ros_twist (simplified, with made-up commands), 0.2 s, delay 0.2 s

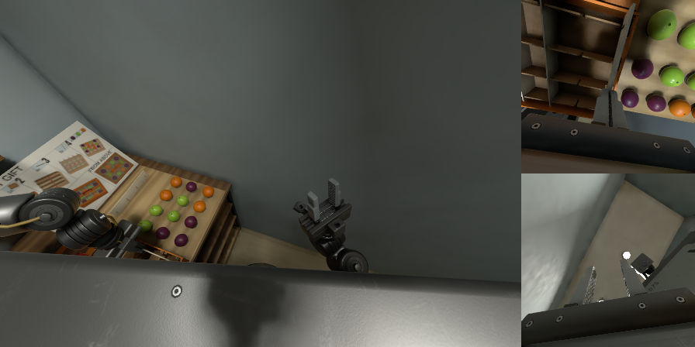R 286 -109 482, 18 30 94, -56 82 -15, 40. L 218 423 145, -2 -8 -100, 96 -27 0, 2. Base. Camera 121 4 782, 56 3 -83, 5 -100 0

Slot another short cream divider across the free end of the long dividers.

right_twist: {linear: {x: 0.000, y: 0.000, z: 0.000}, angular: {x: 0.00, y: 0.00, z: 0.00}}
right_gripper: {position: 0.040}
left_twist: {linear: {x: 0.003, y: 0.005, z: -0.060}, angular: {x: 0.00, y: 0.00, z: 0.00}}
left_gripper: {position: 0.000}
cmd_vel: {linear: {x: 0.000, y: 0.000}, angular: {z: 0.00}}
